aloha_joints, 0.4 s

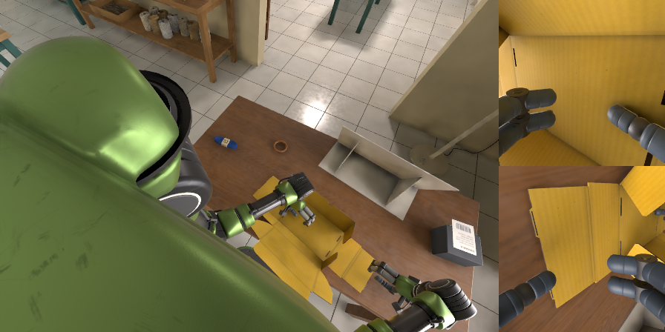R joints 22 -3 95 3 -94 -112, 413 -257 823, 0 69 -72, 1 72 69, 47, tips 0 -33 130, 12 31 131, -12 31 131. L joints -18 -7 98 -4 -92 -77, 394 47 803, -5 -58 -82, 5 81 -58, 47, tips 0 33 129, 12 -31 131, -12 -32 130. Torso joints 692. Base. Camera 77 44 1680, 35 34 -87, 70 -72 0
[-0.307, -0.116, 1.704, -0.075, -1.614, -1.339, 0.37, 0.000, 0.033, 0.129, 0.012, -0.031, 0.131, -0.012, -0.032, 0.130, 0.392, -0.053, 1.663, 0.053, -1.641, -1.951, 0.37, 0.000, -0.033, 0.130, 0.012, 0.031, 0.131, -0.012, 0.031, 0.131, 0.692, 0.000, 0.000, 0.000]

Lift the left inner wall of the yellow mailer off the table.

[-0.298, -0.115, 1.683, -0.062, -1.593, -1.349, 0.46, 0.000, 0.048, 0.132, 0.012, -0.031, 0.131, -0.012, -0.032, 0.130, 0.386, -0.048, 1.620, 0.035, -1.587, -1.958, 0.37, 0.000, -0.033, 0.129, 0.012, 0.031, 0.131, -0.012, 0.031, 0.131, 0.691, 0.000, 0.000, -0.001]
